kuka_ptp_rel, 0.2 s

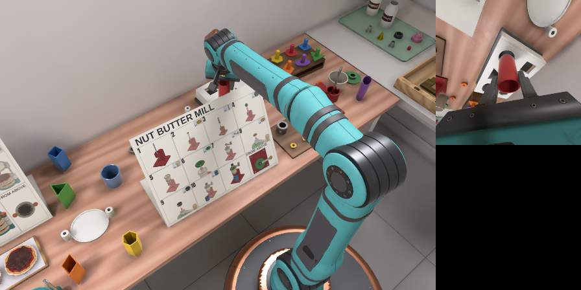R joints 17 -5 109 -12 63 42, 613 -209 140, 17 -25 -95, 81 58 0, 41. Base. Camera -11 463 1006, 42 -43 -80, -72 -70 0

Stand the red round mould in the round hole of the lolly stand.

PTP_REL {A1 -0.02, A2 0.10, A3 0.90, A4 -0.11, A5 -0.97, A6 0.26}
GRIP(37.7)
